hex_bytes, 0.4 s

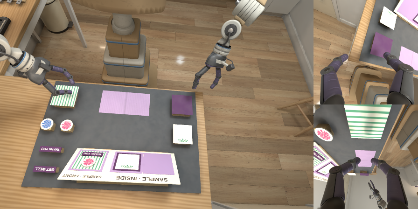R -279 593 321, 53 85 -2, 4 0 100, 25, tips 0 -21 146, 0 20 146. L 266 614 366, -18 84 -51, -90 -35 -26, 89, tips 0 53 146, 0 -53 146. Base. Camera 718, 9 91 40, 100 -10 0

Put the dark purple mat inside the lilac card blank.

800800800800800800CC98008008008008008007ABAB395C83376F9F74A7800800800800800800800800800
